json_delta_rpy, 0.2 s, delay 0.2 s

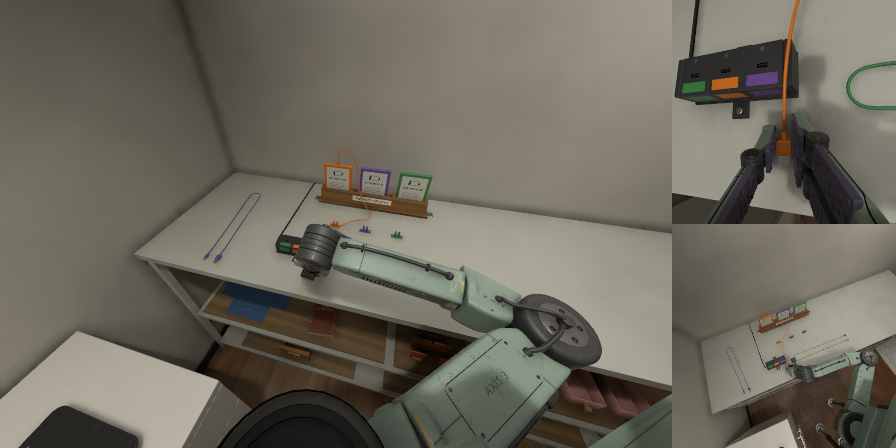R 635 -102 31, 51 -3 -86, -54 -78 -30, 15. Base. Head -20 41. Camera 235 -29 543, 71 -26 -66, -34 -94 0

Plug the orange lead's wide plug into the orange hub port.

{"arm": {"position": {"x": 1.3, "y": 0.6, "z": 15.9}, "grip": 0.00}}
